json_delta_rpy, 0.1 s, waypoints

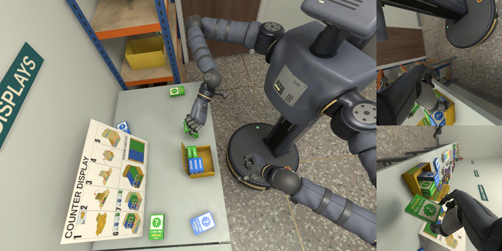R 518 -76 148, 70 -18 -70, 24 97 0, 34, tips 15 13 124, 15 80 125, 6 45 63, -10 43 56, -22 42 51. L 384 178 70, 64 -29 -71, 69 63 36, 43, tips 15 -7 124, 15 -86 126, 6 -43 74, -10 -40 66, -22 -39 59. Base. Camera 595 310 829, -10 -49 -87, -92 37 -11

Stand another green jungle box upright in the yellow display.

{"right": {"position": {"x": -10.6, "y": 26.0, "z": 6.1}, "rotation": {"roll": -2.5, "pitch": -9.1, "yaw": -0.3}, "grip": 0.20, "thumb": {"thumb_x": 0.7, "thumb_y": 9.3, "thumb_z": -0.8}, "index": {"index_x": 1.3, "index_y": -8.5, "index_z": -0.5}, "middle": {"middle_x": 0.0, "middle_y": 0.1, "middle_z": 0.0}, "ring": {"ring_x": 0.2, "ring_y": -0.5, "ring_z": 0.0}, "little": {"little_x": 0.6, "little_y": -0.4, "little_z": 0.3}}, "left": {"position": {"x": 0.6, "y": -0.3, "z": 0.2}, "rotation": {"roll": -0.1, "pitch": -0.1, "yaw": 0.0}, "thumb": {"thumb_x": 0.0, "thumb_y": 0.2, "thumb_z": 0.0}, "index": {"index_x": 0.0, "index_y": -0.8, "index_z": 0.0}, "middle": {"middle_x": 0.0, "middle_y": 0.2, "middle_z": -0.1}, "ring": {"ring_x": 0.0, "ring_y": -0.4, "ring_z": -0.8}, "little": {"little_x": 0.2, "little_y": 0.0, "little_z": 0.0}}, "base": {"forward": -0.2, "left": 0.0, "turn_left": 0.0}}
